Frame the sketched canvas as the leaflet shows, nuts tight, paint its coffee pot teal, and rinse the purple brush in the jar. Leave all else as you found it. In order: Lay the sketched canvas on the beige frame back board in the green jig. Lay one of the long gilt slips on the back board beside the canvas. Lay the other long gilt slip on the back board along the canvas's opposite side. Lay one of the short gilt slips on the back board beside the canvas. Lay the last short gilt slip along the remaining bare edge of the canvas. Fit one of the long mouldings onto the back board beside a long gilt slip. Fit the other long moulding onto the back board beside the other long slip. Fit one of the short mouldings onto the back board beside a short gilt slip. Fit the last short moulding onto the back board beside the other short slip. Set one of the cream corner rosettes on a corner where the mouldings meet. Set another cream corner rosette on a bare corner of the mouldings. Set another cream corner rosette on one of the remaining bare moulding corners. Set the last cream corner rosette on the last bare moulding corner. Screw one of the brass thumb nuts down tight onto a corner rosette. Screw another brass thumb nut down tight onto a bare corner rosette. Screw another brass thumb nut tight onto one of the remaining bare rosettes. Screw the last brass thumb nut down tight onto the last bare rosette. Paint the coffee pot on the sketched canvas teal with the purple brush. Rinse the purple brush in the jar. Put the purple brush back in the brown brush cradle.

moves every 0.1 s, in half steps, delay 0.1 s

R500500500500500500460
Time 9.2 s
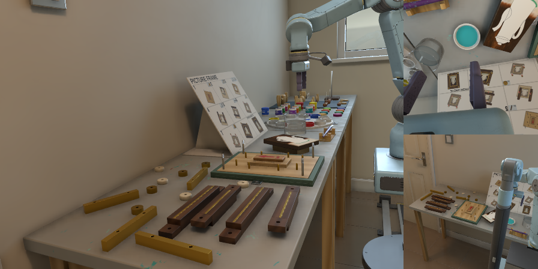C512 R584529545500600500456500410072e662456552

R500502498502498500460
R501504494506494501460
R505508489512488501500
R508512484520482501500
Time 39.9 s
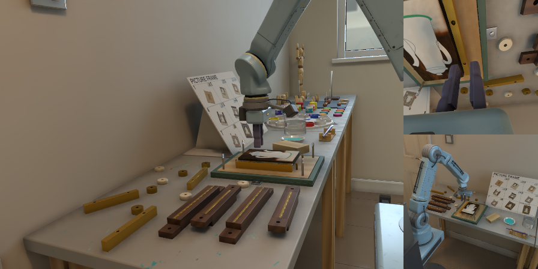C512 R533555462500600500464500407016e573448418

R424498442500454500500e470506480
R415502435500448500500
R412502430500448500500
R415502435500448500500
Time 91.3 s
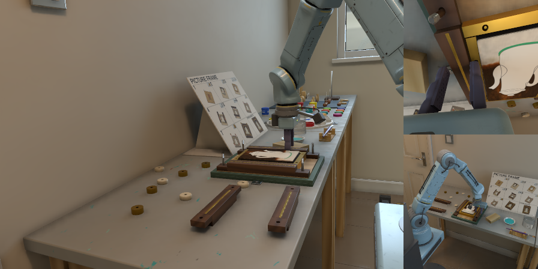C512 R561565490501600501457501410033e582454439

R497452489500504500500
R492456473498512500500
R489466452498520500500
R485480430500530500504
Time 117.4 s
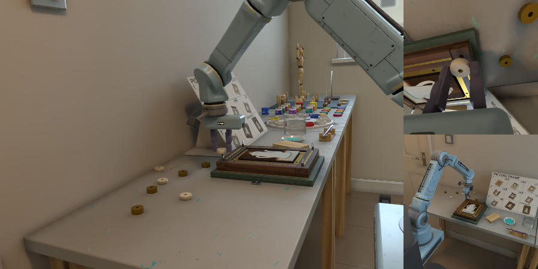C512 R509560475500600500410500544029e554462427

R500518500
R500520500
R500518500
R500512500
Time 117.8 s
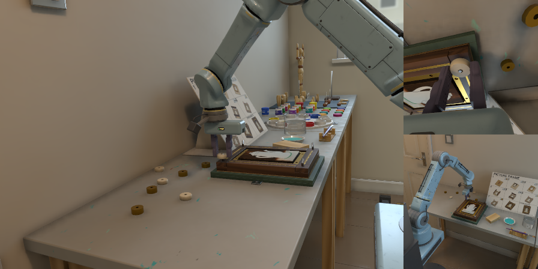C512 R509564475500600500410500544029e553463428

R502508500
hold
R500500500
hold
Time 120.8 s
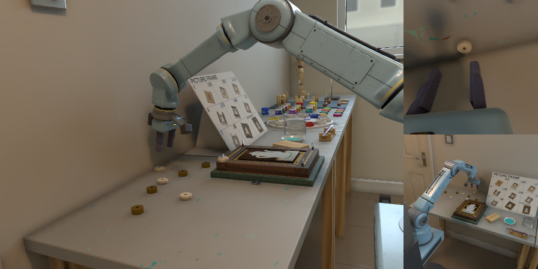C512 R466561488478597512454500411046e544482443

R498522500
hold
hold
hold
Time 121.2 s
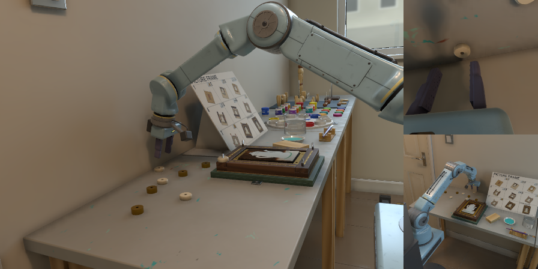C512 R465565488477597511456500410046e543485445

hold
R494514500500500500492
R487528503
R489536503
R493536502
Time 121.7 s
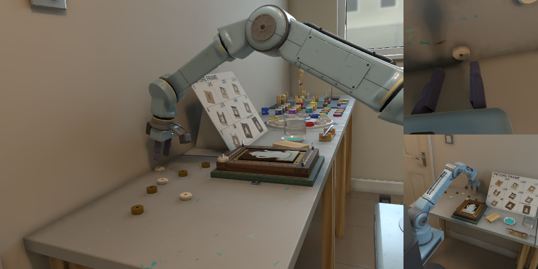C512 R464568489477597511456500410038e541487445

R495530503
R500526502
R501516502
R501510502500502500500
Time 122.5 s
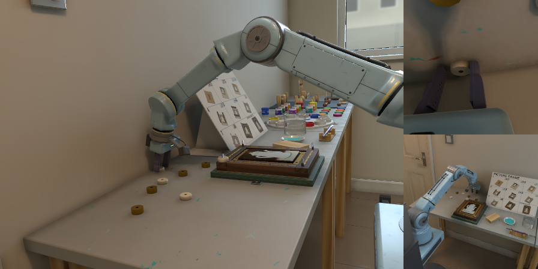C512 R463576490477597512456500410036e539492447

hold
hold
hold
hold
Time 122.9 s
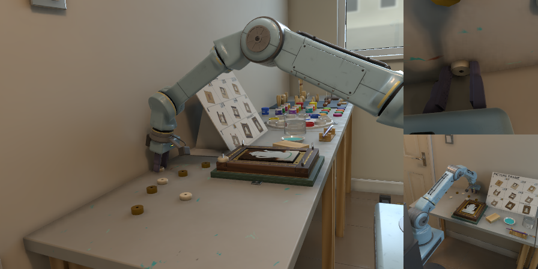C512 R463576490477597512456500410028e539492447

hold
R500486500e509494506
R502466500e514484503
R509440504e518470494
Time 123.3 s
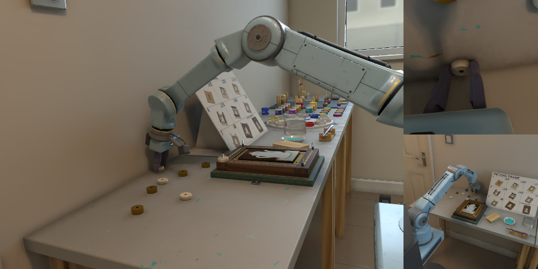C512 R463574490477597512456500410028e540491447

R519424505
R538422505
R556436506
R580460502
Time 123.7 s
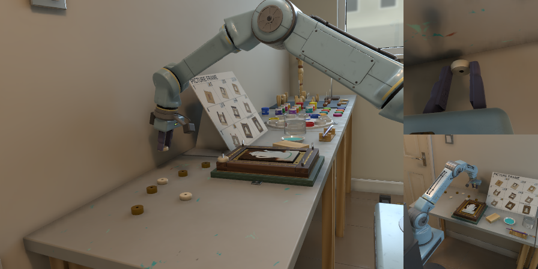C512 R469558491477597512456500410028e546482446

R599484500
R605498508
R603500518
R601500534
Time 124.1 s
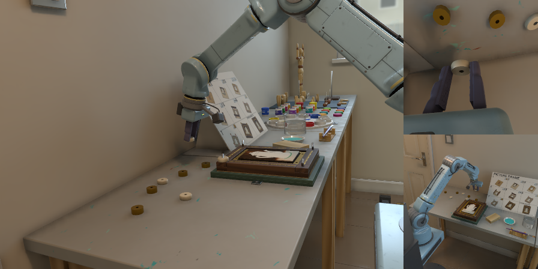C512 R490555492477597512456500410028e560469445

R598500545
R595500555
R592500558
R576504550
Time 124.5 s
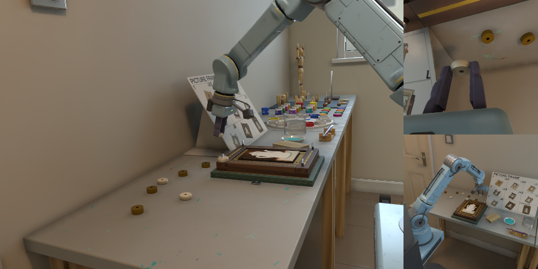C512 R512555502477597511456500410028e574463448

R559508538
R534506521
hold
hold
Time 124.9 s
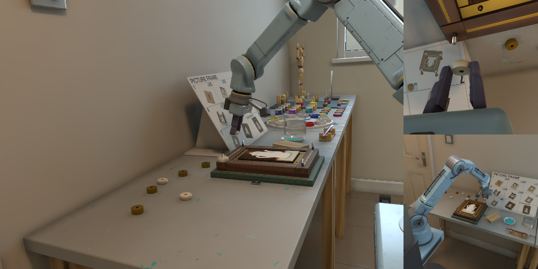C512 R523556509477597511456500410028e582463452

hold
hold
R507502498
R518506494
R528510488
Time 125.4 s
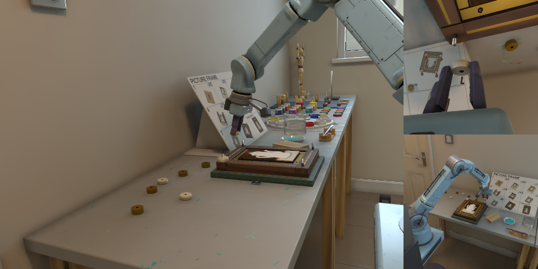C512 R524556508477597511456500410028e582463452

R532512487
R523514491
R509516496
R500516498500498498500
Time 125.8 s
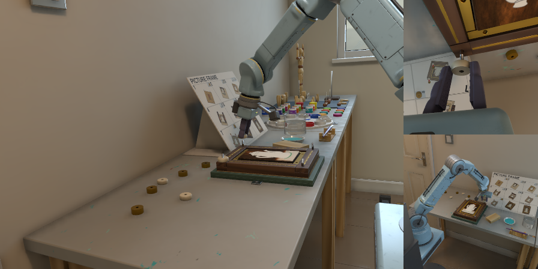C512 R529559506477597511456500410028e585461451

R500514500
R500518500
R500520500
R500518500
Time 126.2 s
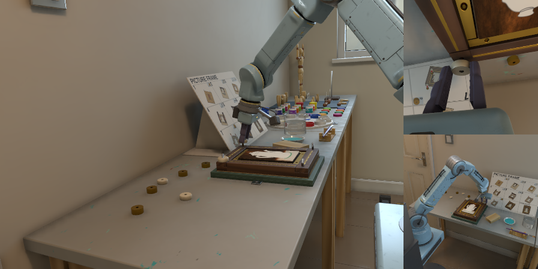C512 R529563506478597511457501410028e584463453

R500514500
R500508500
hold
hold
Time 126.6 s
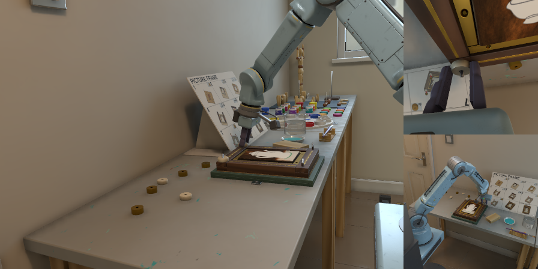C512 R529565506477597511457501410028e584464454

R500500500500500500510
R500500500500500500505
hold
hold
hold
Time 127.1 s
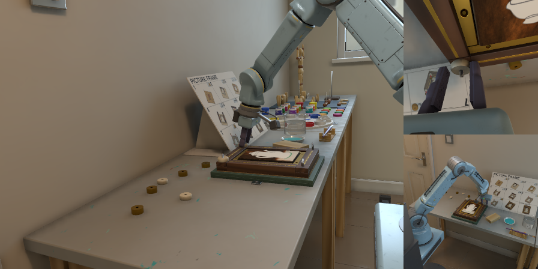C512 R529565506477597511457501410033e584464454

R500494500
R500488500
R500476500
R499466498
R495462488
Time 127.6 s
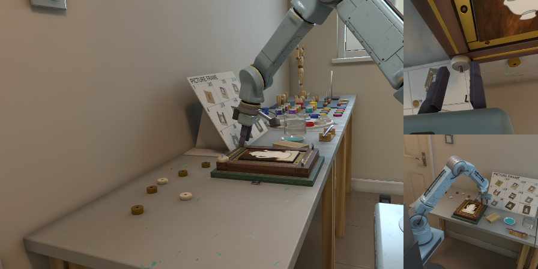C512 R529563506478597511457500410033e584463453

R487466478
R474476456497500495500
R463488435496500493513
R451498415496500493500
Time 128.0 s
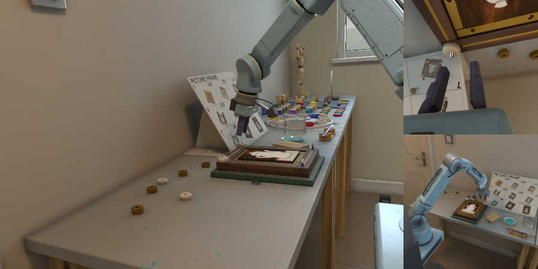C512 R526555501479597511456500410033e583459447

R445504406496500491500
R443508401496500491500
R443508401496500491500
R445508401496500491500e457500464
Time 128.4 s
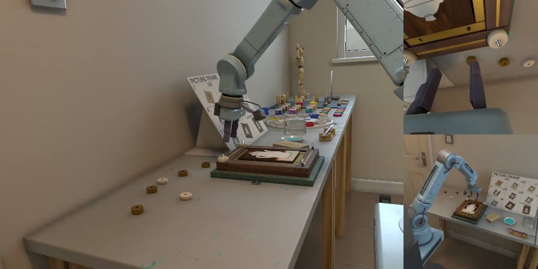C512 R514556481485598508456500410046e574456438

R442508403494500490500
R442506403494500490500
R444506403496500491500
R444508403496500493500
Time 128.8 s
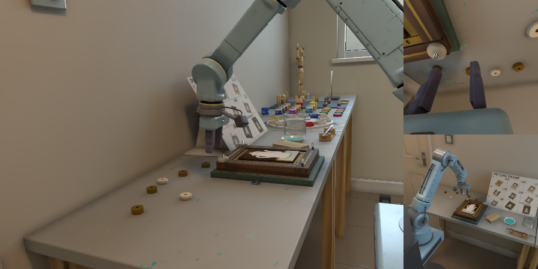C512 R502557460492600505456501410046e564457430

R445508401494500492500
R448512411494500490500
R454516420496500493500
R471526451
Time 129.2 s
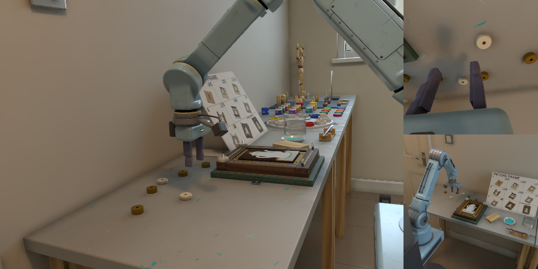C512 R490559439498600501456500410046e554460422

R488532481
R499524498
hold
R500500500500500500500
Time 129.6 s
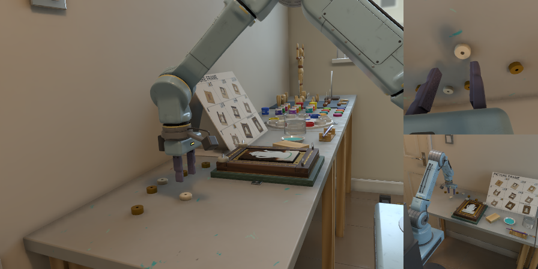C512 R486565433500600500456500410046e549463420

hold
hold
hold
R500514500500500498491
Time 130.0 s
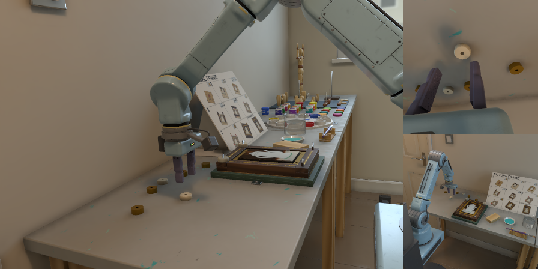C512 R486565433500600500456500410046e549463420

R499530498
R497538497
R499536498
R500532500
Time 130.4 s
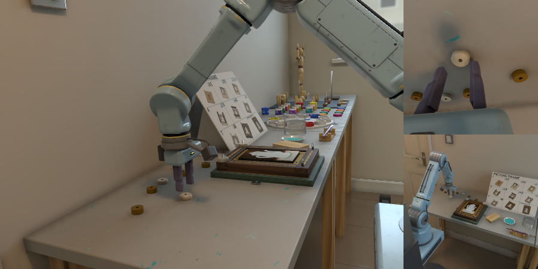C512 R485571432501600500456501410037e546466421

R501524502
R501514502
R501508502
R501506502
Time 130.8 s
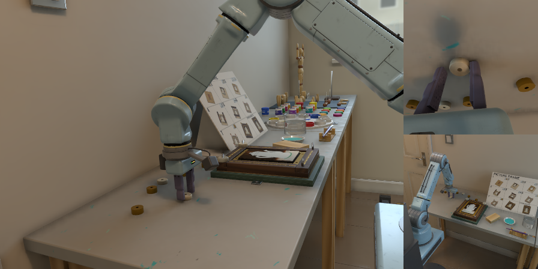C512 R485576433501600500456501410037e543468422

R501502502500498500463
R500500500
hold
hold
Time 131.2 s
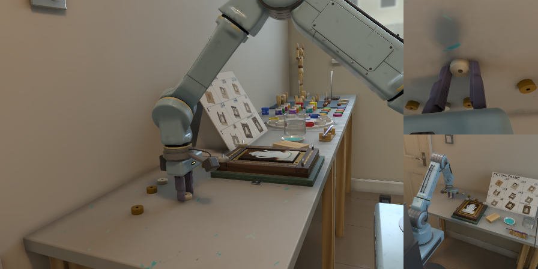C512 R486576433501600500457501410029e543468422

hold
hold
hold
hold
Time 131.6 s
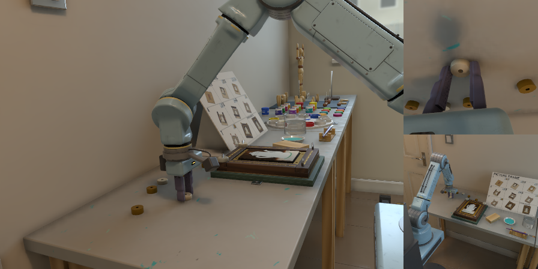C512 R486576433501600500457501410028e543468422

R500484500
R502464500
R512440503
R523426506
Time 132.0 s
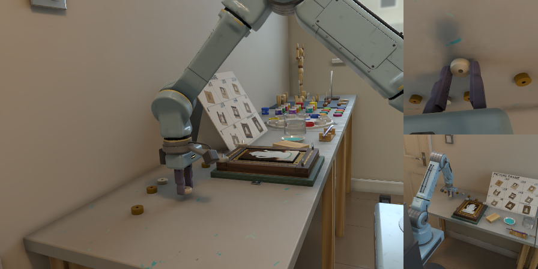C512 R486571433501600500457501410028e545467421

R547428512
R568444517
R589470525
R602490528
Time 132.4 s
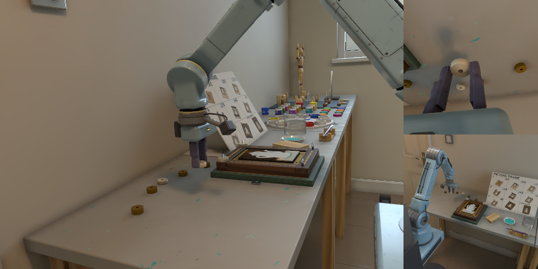C512 R498557436500600500457500410028e557456419

R608500529
R609500527
R611500528
R606500529
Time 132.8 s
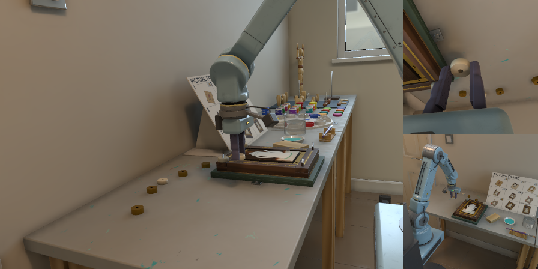C512 R522557442500600500457500410028e572449419

R606500529
R607500527
R591504523
R572508518
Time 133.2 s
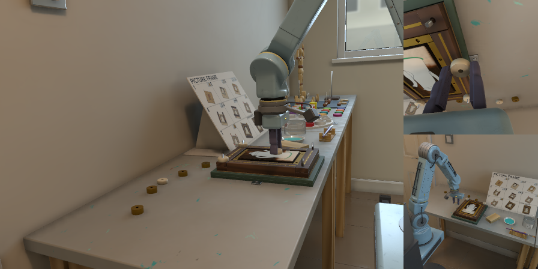C512 R545557447500600500457500410028e586444416

R539506510
hold
hold
hold
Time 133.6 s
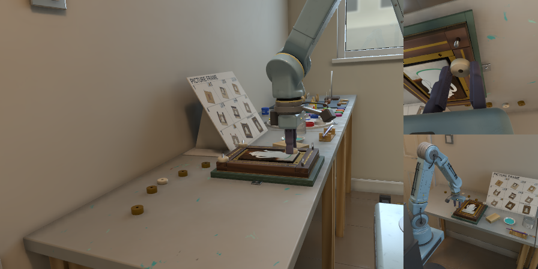C512 R552558449501600500457500410028e590443416

hold
R507500498
R516502494
R525504490502502500500
R530506487
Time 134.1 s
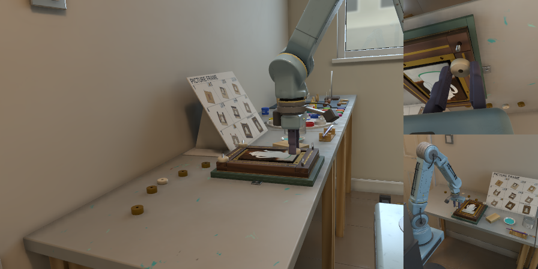C512 R554558448501600500457500410028e590442415

R521510491
R507514498
R500516500
R500514498
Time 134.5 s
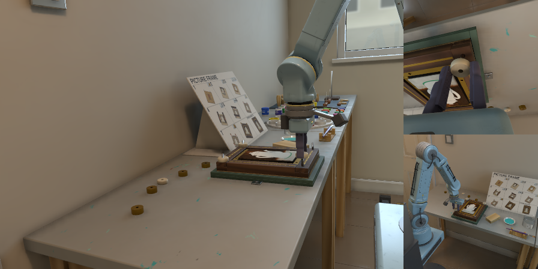C512 R558560447500600501456501410028e592442414

R500516500
R500522500
R500518500
R500514500
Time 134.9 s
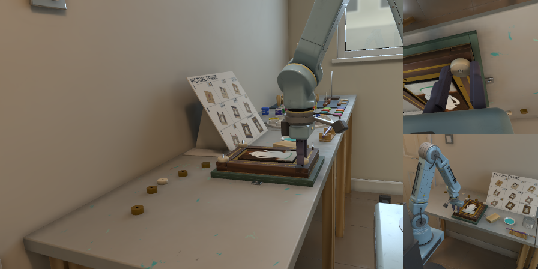C512 R558564446501600501456501410028e589443417

hold
hold
R500500500
hold
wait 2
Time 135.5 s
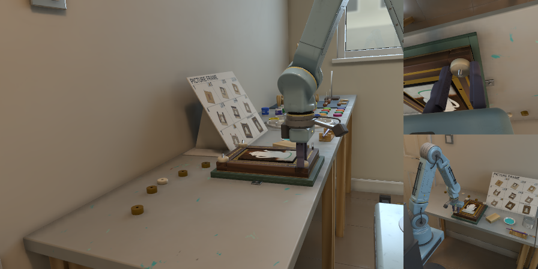C512 R558566447500600501456501410028e588444419

R500500500500500500510
R500500500500500500505
hold
hold
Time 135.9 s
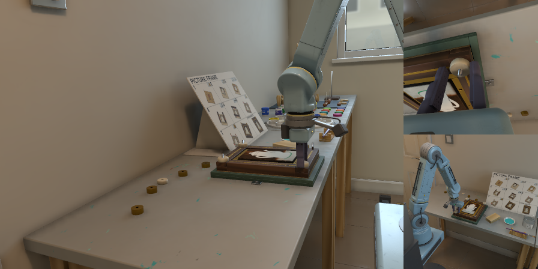C512 R558566447500600501456501410033e588444419

R500498500
R500492500
R500482500
R500472500
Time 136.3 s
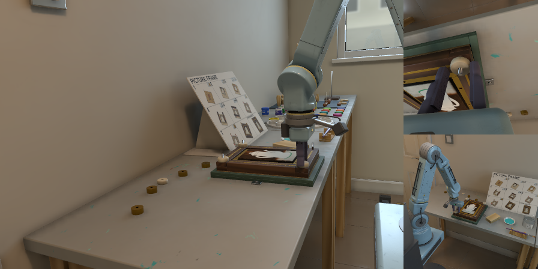C512 R558564446501600501456501410033e588444418

R494466500
R487462501
R470466503
R449476508
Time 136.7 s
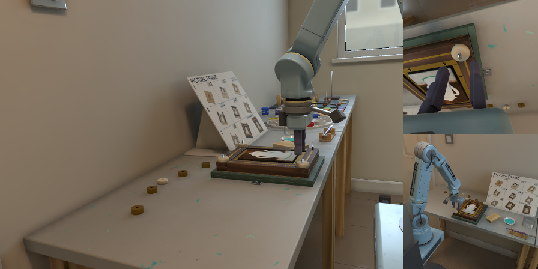C512 R556557447500600501456501410033e592441413

R425490512498500500513e470512528
R407500516e454520542
R399506518e444526543
R393506516
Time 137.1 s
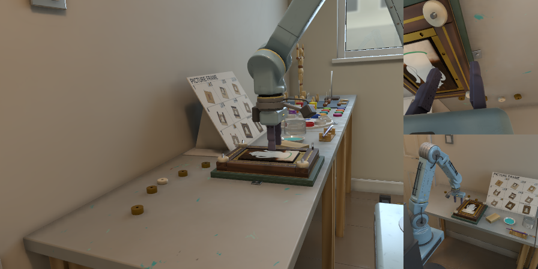C512 R538555450501600500456500410046e586444417

R395506517
R395508517
R397508517
R394506519
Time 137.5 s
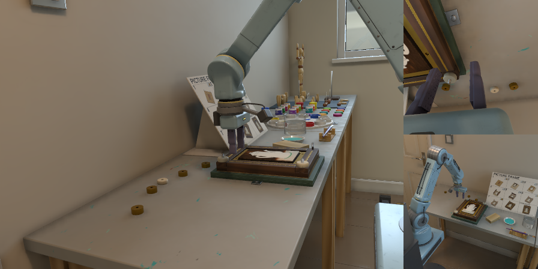C512 R515556454501600500456501410046e572451425

R395506517
R395506517
R397508517
R394506519
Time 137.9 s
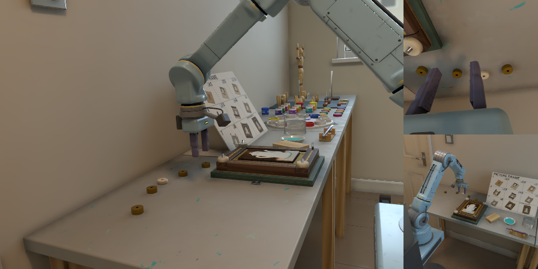C512 R492558458501600500456501410046e557461430

R399510518500500502500
R407514516
R431522511
R466530506
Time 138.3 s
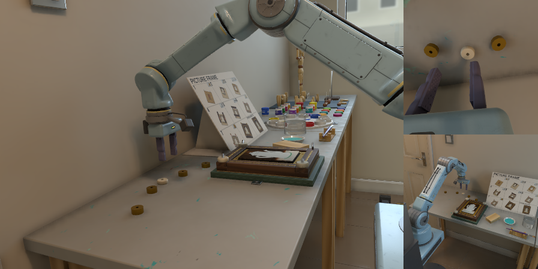C512 R471560461501600500456500410046e542476433

R493526502
hold
R500504500
hold
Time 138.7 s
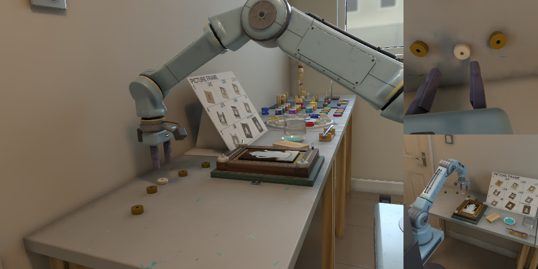C512 R469565462501600500456500410046e538481434

hold
hold
R500514498500500500491
R499530498
R499538498
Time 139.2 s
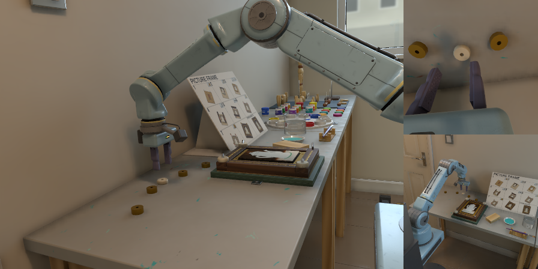C512 R469567462500600500456500410043e538482434

R500536500
R502532500
R501526502
R501514502
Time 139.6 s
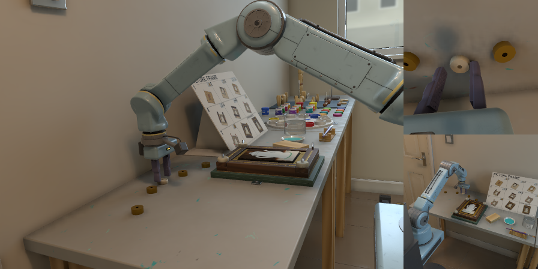C512 R469574462501600500456500410037e536485435

R500508502
R500504502
R500502500500500500463
hold
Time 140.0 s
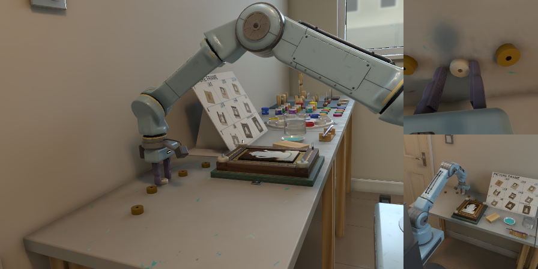C512 R469576462500600500456500410037e535486436

hold
hold
hold
hold
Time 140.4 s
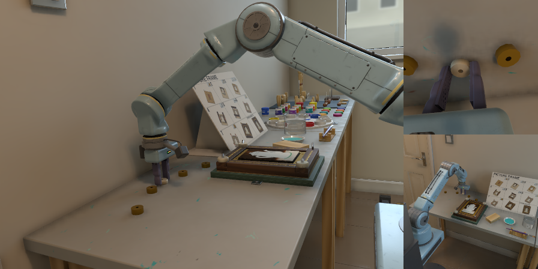C512 R469576462500600500456500410029e535486436

hold
hold
R500484500
R502466500
R514444503
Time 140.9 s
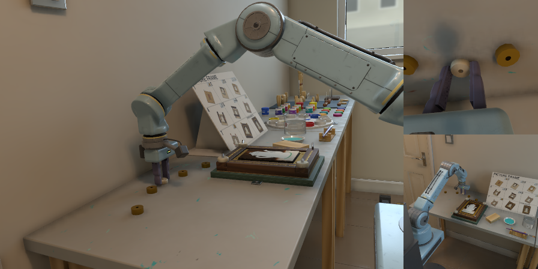C512 R469575462501600500456500410028e536485436

R529432507
R550428513e553442503
R570442518
R587464522
